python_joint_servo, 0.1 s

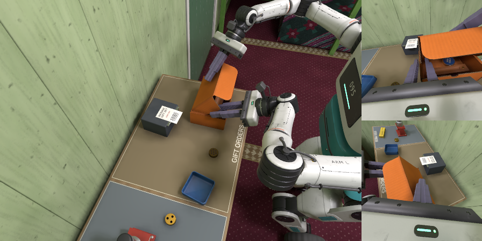R joints 89 52 -81 98 -78 52 -15, 579 -114 154, 40 63 -67, 84 -54 0, 0. L joints 97 15 -110 119 -155 90 111, 533 3 98, 89 -7 -45, -8 -100 0, 22. Torso joints 260. Base. Camera 494 585 842, 17 -56 -81, -97 -23 -4
right.servo_j([1.548, 0.916, -1.406, 1.713, -1.363, 0.899, -0.263])
right.gripper.move(0.000)
left.servo_j([1.688, 0.256, -1.913, 2.084, -2.700, 1.563, 1.941])
left.gripper.move(0.022)
torso.move(0.260)
base.move(0.000, 0.000, 0.000)

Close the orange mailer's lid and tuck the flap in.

right.servo_j([1.548, 0.915, -1.407, 1.713, -1.364, 0.899, -0.262])
left.servo_j([1.713, 0.243, -1.879, 2.174, -2.655, 1.657, 1.964])
